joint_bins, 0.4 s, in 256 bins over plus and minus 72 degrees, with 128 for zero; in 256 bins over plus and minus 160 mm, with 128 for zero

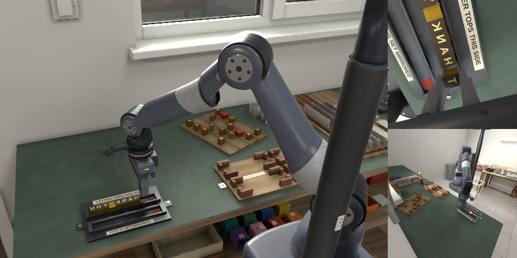R joints -46 45 76 0 59 135, 415 362 59, 0 -1 -100, 100 2 0, 23. Torso joints 410. Base. Camera -387 526 728, 80 -32 -50, -36 -93 1

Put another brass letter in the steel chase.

128 132 129 128 123 129 0 128 128 128 128
